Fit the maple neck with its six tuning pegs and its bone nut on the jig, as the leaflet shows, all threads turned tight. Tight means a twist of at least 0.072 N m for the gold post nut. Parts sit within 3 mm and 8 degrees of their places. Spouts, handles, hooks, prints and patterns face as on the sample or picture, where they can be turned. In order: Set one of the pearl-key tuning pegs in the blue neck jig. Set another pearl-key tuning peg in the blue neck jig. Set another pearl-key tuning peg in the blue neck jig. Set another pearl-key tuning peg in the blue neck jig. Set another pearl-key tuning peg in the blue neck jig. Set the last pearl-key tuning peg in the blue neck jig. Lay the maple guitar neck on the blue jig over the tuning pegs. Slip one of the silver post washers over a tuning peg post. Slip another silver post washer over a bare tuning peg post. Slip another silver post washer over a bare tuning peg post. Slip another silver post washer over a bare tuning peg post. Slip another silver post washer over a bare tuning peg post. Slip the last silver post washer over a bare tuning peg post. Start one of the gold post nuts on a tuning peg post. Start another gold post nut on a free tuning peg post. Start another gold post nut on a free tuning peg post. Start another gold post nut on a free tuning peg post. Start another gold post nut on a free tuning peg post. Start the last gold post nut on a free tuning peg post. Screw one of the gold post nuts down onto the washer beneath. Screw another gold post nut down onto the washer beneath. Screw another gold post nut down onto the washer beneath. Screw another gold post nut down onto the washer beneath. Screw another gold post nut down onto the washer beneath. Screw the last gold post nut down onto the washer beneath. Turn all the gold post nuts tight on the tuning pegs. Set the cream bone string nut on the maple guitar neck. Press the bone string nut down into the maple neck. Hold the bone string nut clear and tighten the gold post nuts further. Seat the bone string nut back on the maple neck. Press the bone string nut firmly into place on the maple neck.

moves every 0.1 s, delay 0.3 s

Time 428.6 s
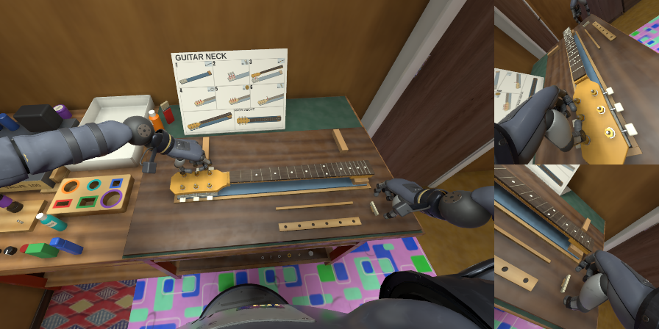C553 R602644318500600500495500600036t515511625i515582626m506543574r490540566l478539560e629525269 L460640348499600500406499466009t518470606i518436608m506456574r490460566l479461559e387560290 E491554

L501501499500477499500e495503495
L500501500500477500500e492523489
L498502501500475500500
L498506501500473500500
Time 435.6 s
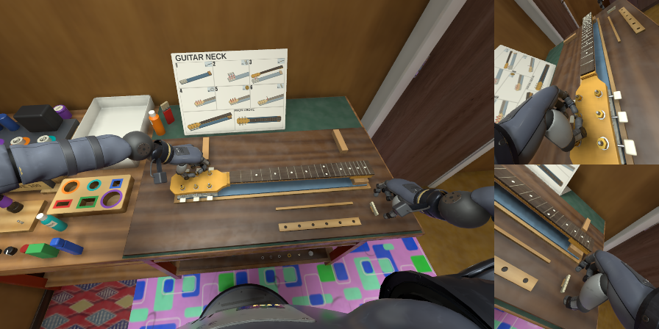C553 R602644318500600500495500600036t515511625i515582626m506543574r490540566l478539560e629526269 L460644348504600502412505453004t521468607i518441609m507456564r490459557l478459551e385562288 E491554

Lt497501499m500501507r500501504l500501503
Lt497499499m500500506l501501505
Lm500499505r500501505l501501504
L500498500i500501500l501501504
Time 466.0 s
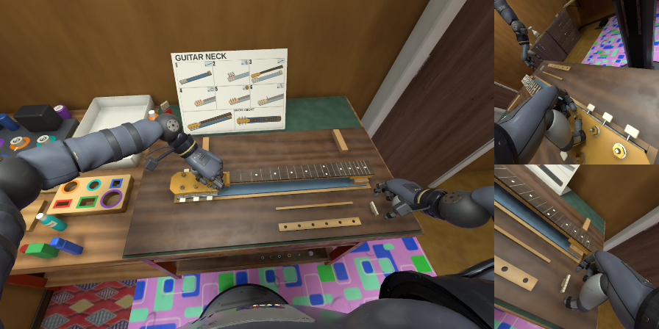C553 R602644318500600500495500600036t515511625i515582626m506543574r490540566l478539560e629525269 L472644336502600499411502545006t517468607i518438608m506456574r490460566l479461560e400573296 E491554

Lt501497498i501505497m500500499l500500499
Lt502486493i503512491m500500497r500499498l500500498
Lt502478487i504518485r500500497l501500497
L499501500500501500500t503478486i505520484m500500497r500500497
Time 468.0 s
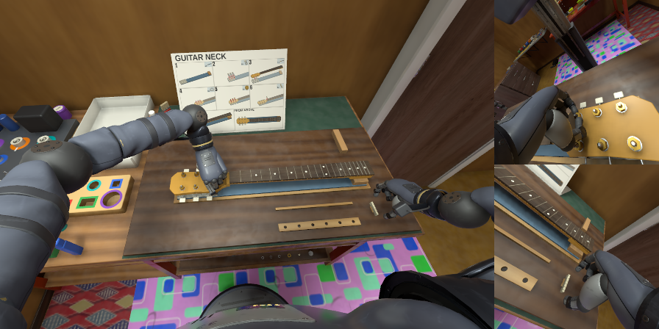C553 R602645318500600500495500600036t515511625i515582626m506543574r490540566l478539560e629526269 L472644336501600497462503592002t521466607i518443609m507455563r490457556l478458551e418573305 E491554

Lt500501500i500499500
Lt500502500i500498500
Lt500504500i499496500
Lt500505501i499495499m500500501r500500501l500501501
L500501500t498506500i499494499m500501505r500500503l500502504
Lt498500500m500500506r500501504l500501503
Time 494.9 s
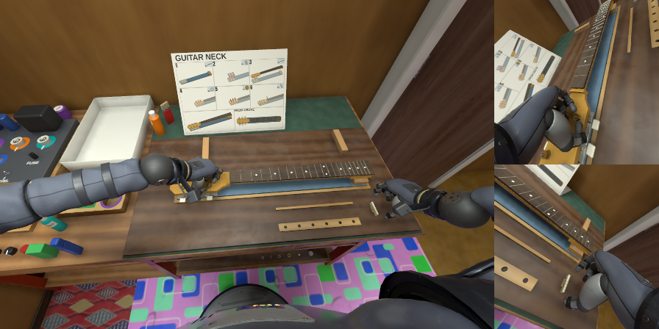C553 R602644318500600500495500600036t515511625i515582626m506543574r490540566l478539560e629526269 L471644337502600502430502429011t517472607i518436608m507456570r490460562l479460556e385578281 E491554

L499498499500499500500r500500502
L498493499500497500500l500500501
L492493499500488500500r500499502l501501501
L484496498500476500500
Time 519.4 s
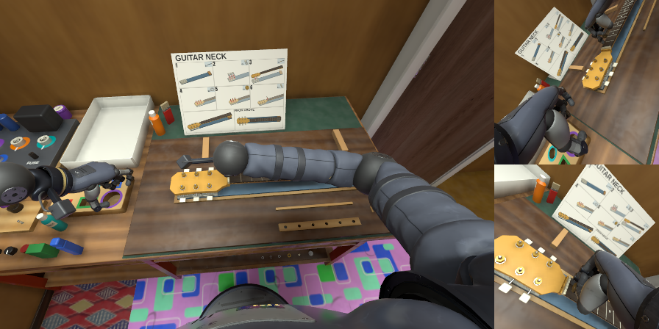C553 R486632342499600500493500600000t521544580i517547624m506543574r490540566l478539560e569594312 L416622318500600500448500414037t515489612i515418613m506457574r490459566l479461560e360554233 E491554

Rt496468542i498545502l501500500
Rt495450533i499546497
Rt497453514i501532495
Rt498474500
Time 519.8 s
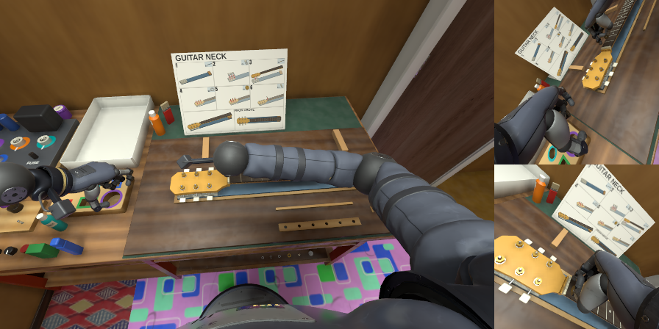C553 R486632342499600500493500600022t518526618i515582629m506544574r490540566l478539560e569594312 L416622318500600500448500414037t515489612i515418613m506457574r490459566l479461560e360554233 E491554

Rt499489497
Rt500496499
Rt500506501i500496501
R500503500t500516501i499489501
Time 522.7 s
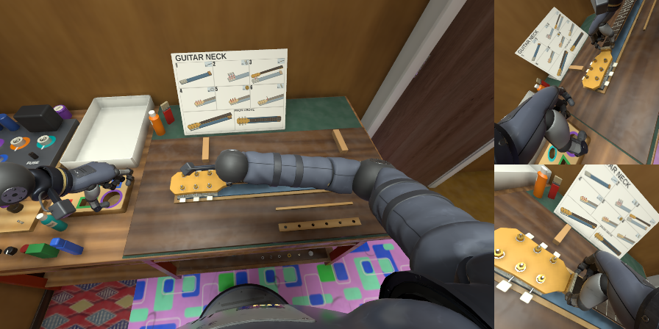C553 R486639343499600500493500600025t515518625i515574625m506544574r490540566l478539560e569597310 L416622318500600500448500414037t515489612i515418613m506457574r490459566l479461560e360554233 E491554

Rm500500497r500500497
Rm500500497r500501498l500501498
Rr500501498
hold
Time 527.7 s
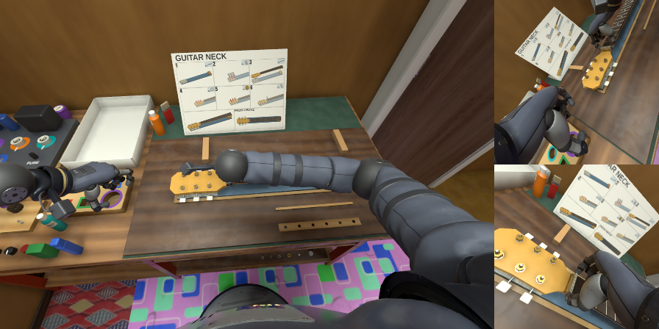C553 R486639343499600500494500600028t515517624i515576625m506545563r490543556l478542551e569596311 L416622318500600500448500414037t515489612i515418613m506457574r490459566l479461560e360554233 E491554

Rm500500506r500499504l501499505
Rm500500505
Rr500500502l501499504
Rr500500502
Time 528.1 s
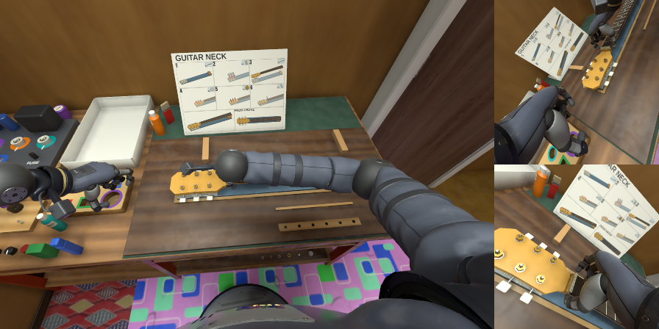C553 R486639343499600500494500600036t515512624i515582625m506543570r490540561l478540555e569596311 L416622318500600500448500414037t515489612i515418613m506457574r490459566l479461560e360554233 E491554

Rr500500502l500500502
Rr500500502l500500501
R500497500r500500502
R500491500
R500487500
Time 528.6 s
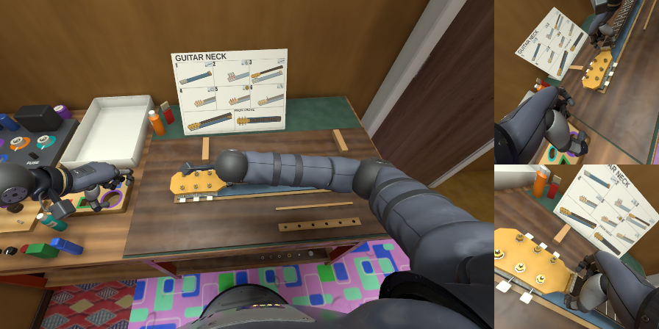C553 R486639343499600500494500600036t515512624i515582625m506543574r490540564l479539559e569596311 L416622318500600500448500414037t515489612i515418613m506457574r490459566l479461560e360554233 E491554

R500487500
R500490500
R500495500
hold
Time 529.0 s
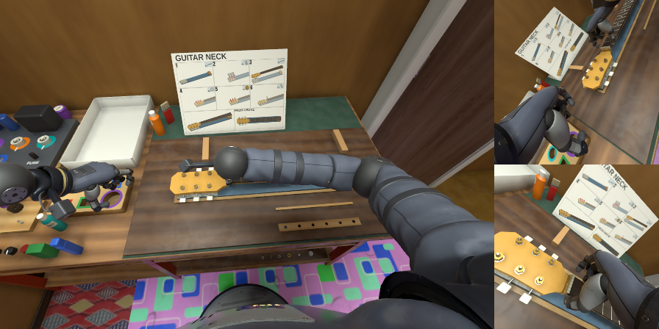C553 R486635343499600500494500600036t515512624i515582625m506543574r490540566l479539560e569595312 L416622318500600500448500414037t515489612i515418613m506457574r490459566l479461560e360554233 E491554

hold
Rt501500500i500501500
Rt516506501i501511499m500500506r500500502
Rt543530493i503529494m498510531r499500517l500499506
Rt553553477i506546483m497553551r496527548l496507529
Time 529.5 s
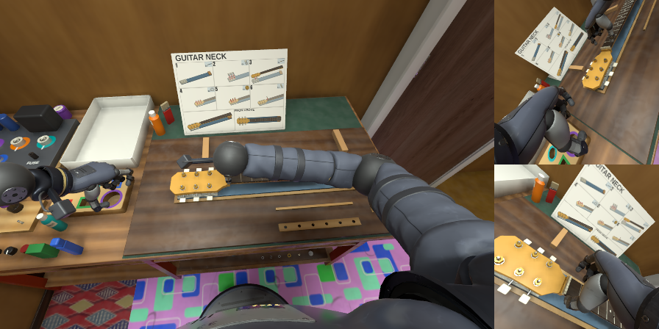C553 R486632343499600500494500600036t515512624i515582625m506543574r490540566l479539560e569594312 L416622318500600500448500414037t515489612i515418613m506457574r490459566l479461560e360554233 E491554

Rt535568460i508543479m498597528r493578545l487541543
Rt500565455i509530480m500596493r493597514l478575523
Rt485541471r496575483l485573496
Rt489517487m501512491r500526487l495534489
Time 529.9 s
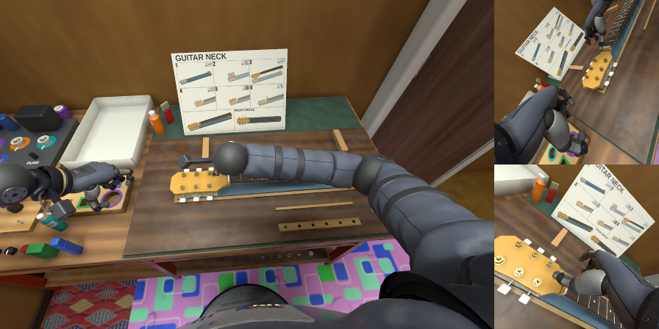C553 R486632343499600500494500600035t572561604i521628611m503596627r486569616l474548592e569594312 L416622318500600500448500414037t515489612i515418613m506457574r490459566l479461560e360554233 E491554

Rt496501501i497490509m500492506r500503497l500508494
Rt497486510i491461525m499452521r501479512l501495503
Rt488472514i491428527m500411499r504430510l506465511
Rt476460508i496423513m502413466r507408476l515431494
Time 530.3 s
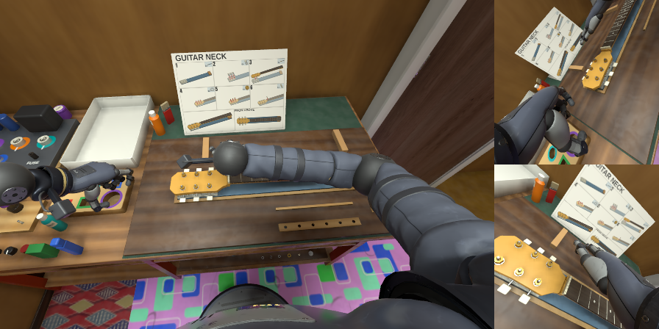C553 R486632343499600500494500600026t561601576i526639602m504645609r483638604l459614593e569594312 L416622318500600500448500414037t515489612i515418613m506457574r490459566l479461560e360554233 E491554

Rt468458495i499449501m503448450r506431451l516434466
Rt477471493i499480497r503474455l505463461
Rt488485495i499495499l504491476
Rt494497497i500497499m500499497r500500494l504500493
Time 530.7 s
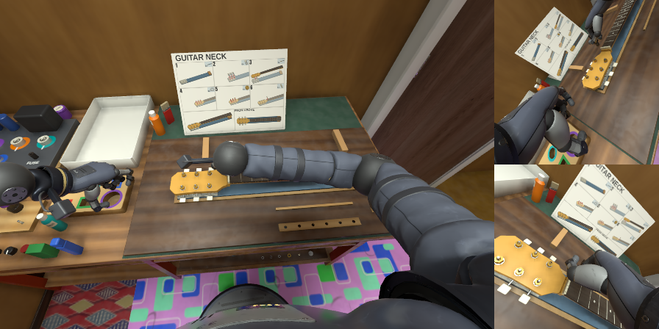C553 R486632343499600500494500600000t536561587i517557627m506546587r489543587l472547587e569594312 L416622318500600500448500414037t515489612i515418613m506457574r490459566l479461560e360554233 E491554

Rt497499498i501497499l502500495
R501502500503500501500t498498498i501496499m500500499l501501496
R501503499507500502500
R502504497511500504500t499498500e509503496
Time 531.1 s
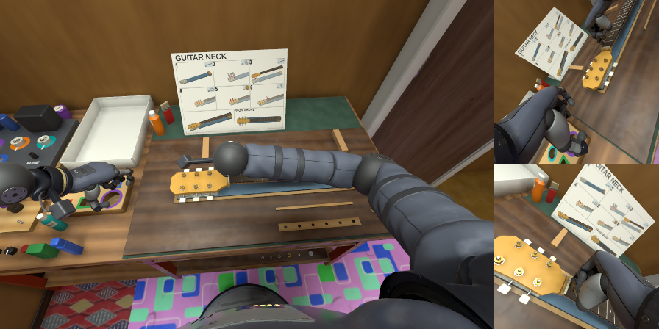C553 R486632343499600501494499600000t522546581i517551625m506543575r490540567l478538561e569594312 L416622318500600500448500414037t515489612i515418613m506457574r490459566l479461560e360554233 E491554

R502504496515499506500e512505494
R502505496516499506500e511508492
R502506496515500505500e509508491
R501506497511500504500
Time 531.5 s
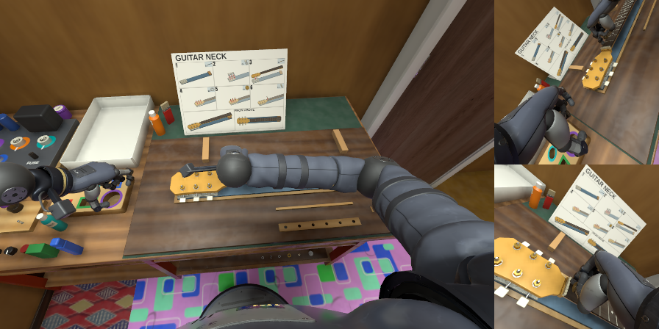C553 R487633343494599516494484599000t521544580i517548625m506543574r490540566l478539560e572596310 L416622318500600500448500415037t515489612i515418613m506457574r490459566l479461560e360554233 E491554

R500507499506500503500
R500508500503500501500
R501509500
R501508500
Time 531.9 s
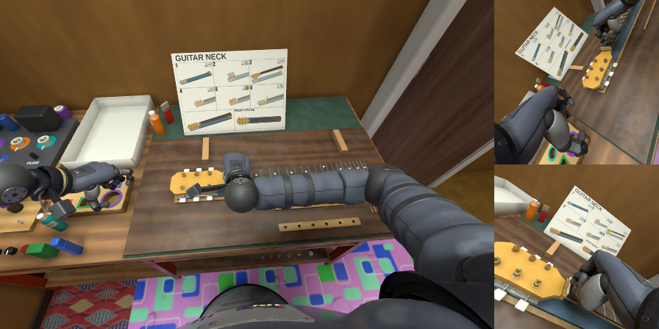C553 R487636342488594532495467594000t521544580i518548625m506543574r490540566l478539560e575599307 L416622318500600500448500414037t515489612i515418613m506457574r490459566l479461560e360554234 E491554

R501509500
R500512500
R500515500
R501517501
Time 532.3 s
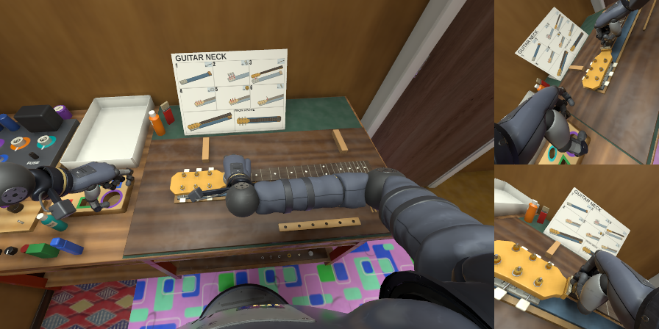C553 R487637343488593533496466594000t521544580i518548625m506543574r490540566l478539560e575600307 L416622318500600500448500414037t515489612i515418613m506457574r490459566l479461560e360554234 E491554

R501519501
Ri500499500
hold
hold
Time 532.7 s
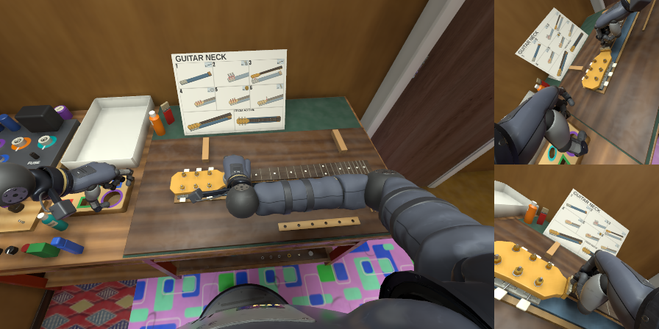C553 R486637343487593535496464593000t521544580i517548625m506543574r490540566l478539560e575601307 L416622319500600501448501414037t515489612i515418613m506457574r490459566l479461560e360554235 E491554

R501514501
R501508501
R501501502i500497499
R500495502496500498500e499493507
R500493502491500497500
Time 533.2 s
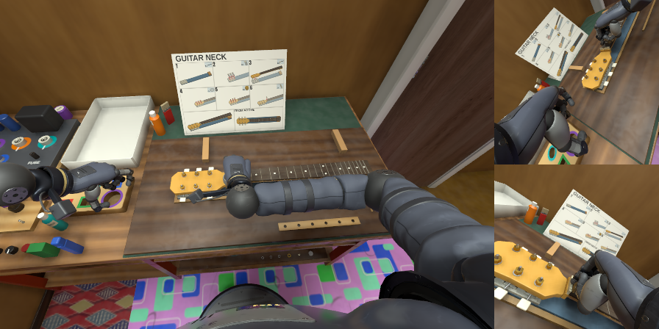C553 R486637343487593535496465593000t521544580i517550625m506543574r490540566l478539560e575601307 L416622318500600500448501415037t515489612i515418613m506457574r490459566l479461560e360554234 E491554

R499492502486500495500
R498493503484500494500i500501500
R498494504483500494500
R498496503486500495500
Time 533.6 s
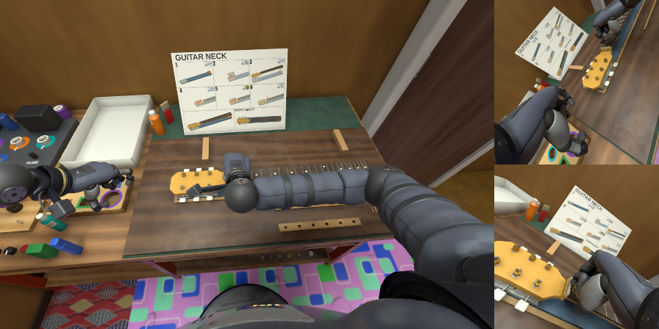C553 R487634342492597522494477597000t521544580i517547624m506543574r490540566l478539560e573597309 L416622318500600500448500415037t515489612i515418613m506457574r490459566l479461560e360554233 E491554

R499497502490500496500i500499500
R499498500494500498500
Ri500499500
Ri500501500
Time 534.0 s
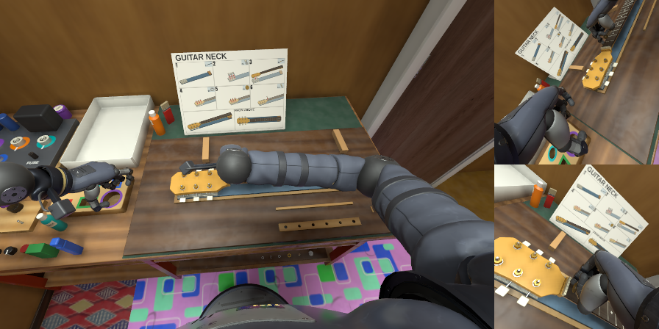C553 R486632342498600503494497600000t521544580i517548624m506543574r490540566l478539560e569594312 L416622318500600500448500414037t515489612i515418613m506457574r490459566l479461560e360554233 E491554

hold
hold
Ri500502501
Rt500501502i499505502
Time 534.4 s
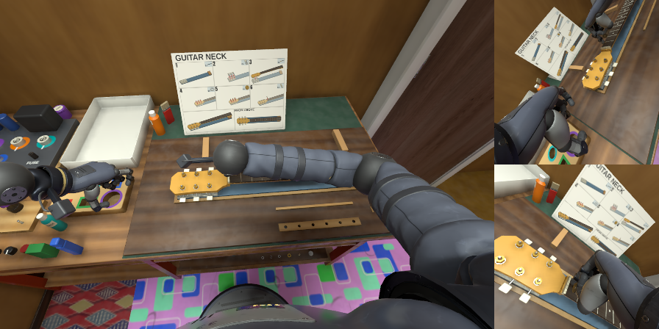C553 R486632342499600500494500600000t521544580i518546624m506543574r490540566l478539560e569594313 L416622318500600500448500414037t515489612i515418613m506457574r490459566l479461560e360554233 E491554

Rt500500514i498519504
Rt497484536i497538504
Rt495455541i498545501l501500500
Rt495446526i499543496
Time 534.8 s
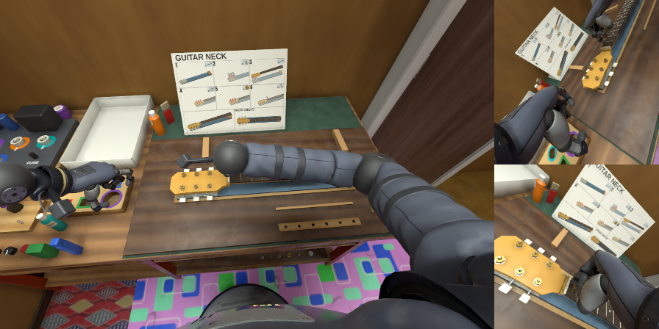C553 R486632342499600500494500600000t521544585i517551626m506543574r490540566l478539560e569594312 L416622318500600500448500414037t515489612i515418613m506457574r490459566l479461560e360554233 E491554

Rt497462506l501500500
Rt499482498
hold
hold
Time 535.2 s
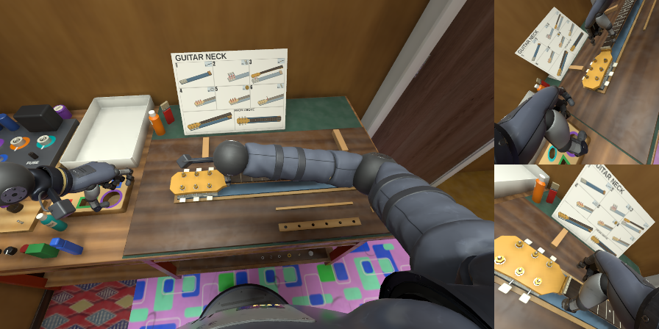C553 R486632342499600500494500600063t515494624i515601625m506543574r490540566l478539560e569594312 L416622318500600500448500415037t515489612i515418613m506457574r490459566l479461560e360554233 E491554

hold
R500503500t500511502i500492501
R500505500t500515502i500488501
R500506500i500489500
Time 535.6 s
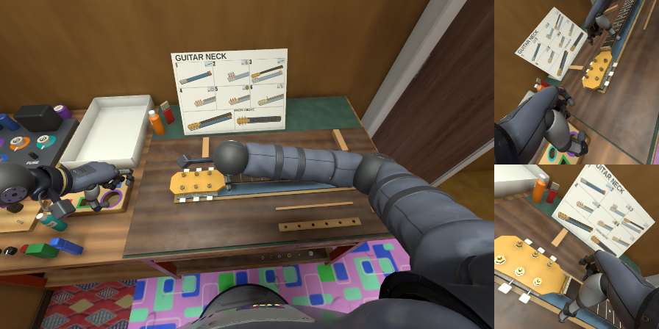C553 R486632342499600500494500600071t515488623i515604624m506543574r490540566l478539560e569594312 L416622318500600500448500414037t515489612i515418613m506457574r490459566l479461560e360554233 E491554

R500506500i500494499
R500506500i500492499e501499501
R500506500t500502498i500496500
R500507501t500507499i500496500
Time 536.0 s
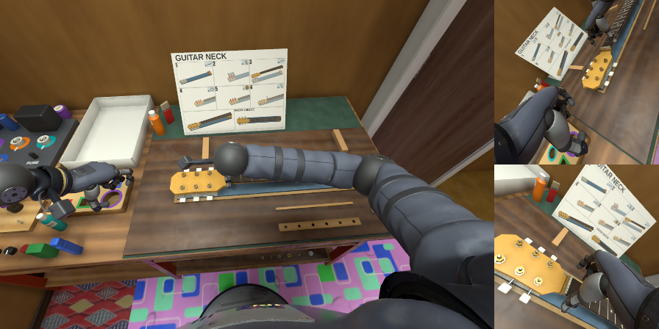C553 R486634343499600500494500600048t515504626i515590626m506543574r490540566l478539560e569595312 L416622318500600500448500414037t515489612i515418613m506457574r490459566l479461560e360554233 E491554

R500508500t500498500
R500507500t500501500i501493500m500500498r500500498l500500499
R501506500t500503500i500497500m501500500r500500499l501500500
R501506500t500503500
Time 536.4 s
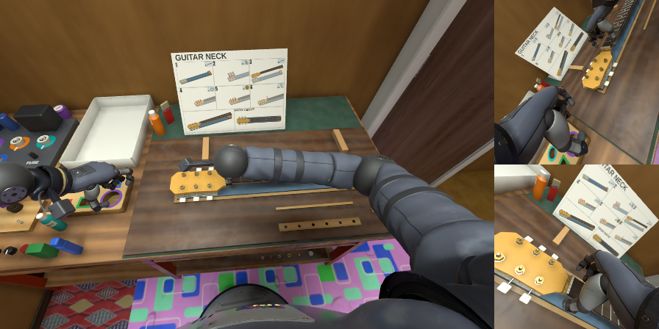C553 R486636343499600500494500600042t515507625i515584626m506543574r490540566l478539560e569595312 L416622318500600500448500415037t515489612i515418613m506457574r490459566l479461560e360554233 E491554

R500505500t500503500m500500501r500500501
R500504500t500503500
R500504500
Rt500501500i500498500
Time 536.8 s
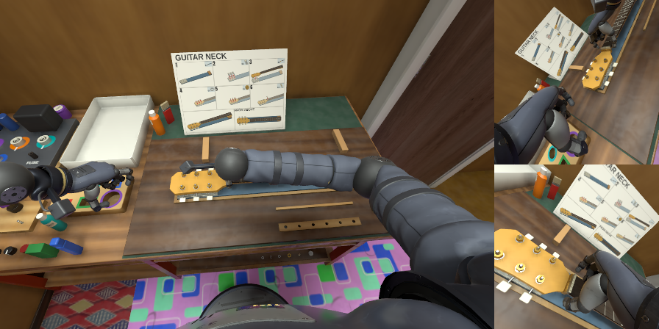C553 R486638343500600500494500600039t515509625i515581626m507543574r490540566l479539559e569596311 L416622318500600500448500414037t515489612i515418613m506457574r490459566l479461560e360554233 E491554

Rt500503500i500496500m500500498r500500498l500500498
Rt500501500i500498500m500500499r500500499l499500500
Rt500505500i500496500m500500498r500500498l500500499
Ri500495500m500500501r500500501l500500501
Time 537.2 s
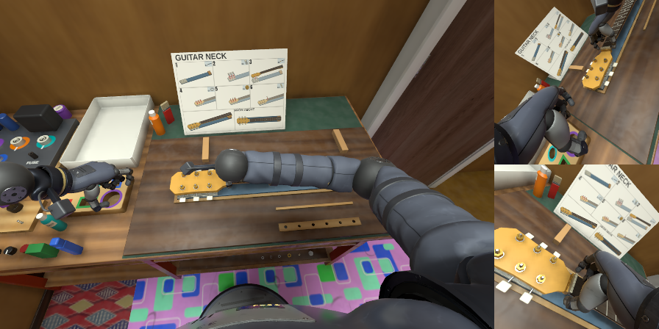C553 R486639343499600500494500600035t515511625i515579626m506544574r490540566l479539559e569596311 L416622318500600500448500414037t515489612i515418613m506457574r490459566l479461560e360554233 E491554

Rt500504500i500495500
Rt500504500i500494500
Rt500505500i500494500m500500501
Ri500499500
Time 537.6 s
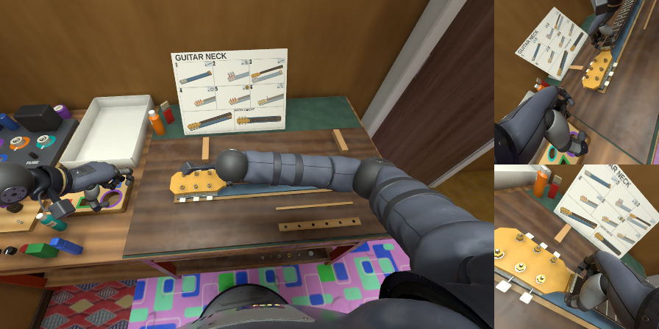C553 R486639343499600500494500600027t515516625i515574626m506543574r490540566l478539559e569596311 L416622318500600500448500414037t515489612i515418613m506457574r490459566l479461560e360554233 E491554

Rt500503499i501495499
Rt500504499i501494499m500500497r500500498l501500498
Rt500505499i501493499r500500497
Ri500493499m500500497r500500497l501500497
Rm500500497r500500497
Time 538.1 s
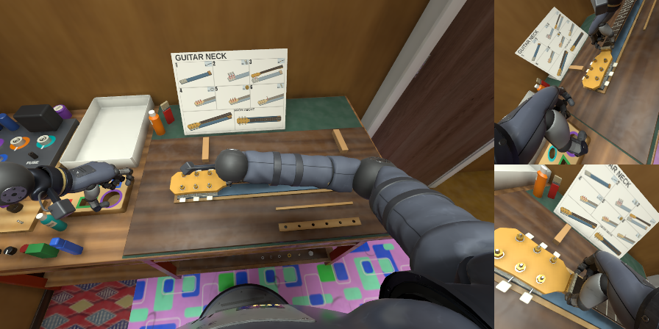C553 R486639343499600500494500600025t515518624i515572626m506543572r490540565l479539558e569596311 L416622318500600500448500414037t515489612i515418613m506457574r490459566l479461560e360554233 E491554

Ri500494499r500501498l500501498
hold
hold
hold
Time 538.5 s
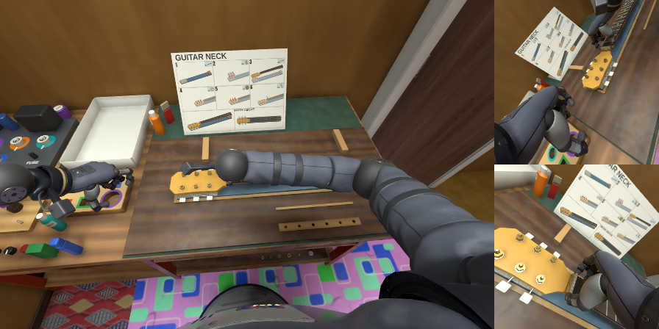C553 R486639343499600500494500600025t515518624i515572626m506543569r490541561l479540555e569596311 L416622318500600500448500414037t515489612i515418613m506457574r490459566l479461560e360554233 E491554

R500500499
hold
R500500500
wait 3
R500500499
hold
R500500500
R501500500
hold
hold
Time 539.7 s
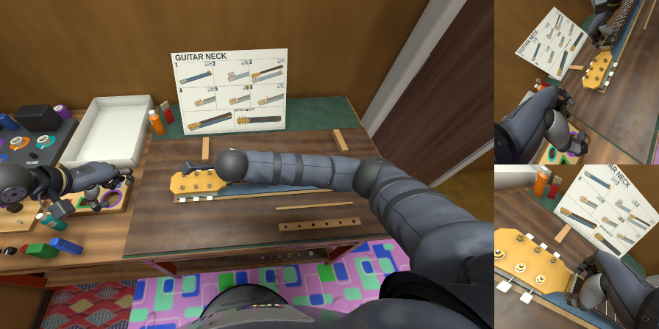C553 R486638343499600500494500600025t515518624i515572626m506543569r490541561l479540555e569596311 L416622318500600500448500414037t515489612i515418613m506457574r490459566l479461560e360554233 E491554

R500501500
hold
hold
R500496500t500509499i501489498m500500499r500500499 L505503502t501492494i502508494
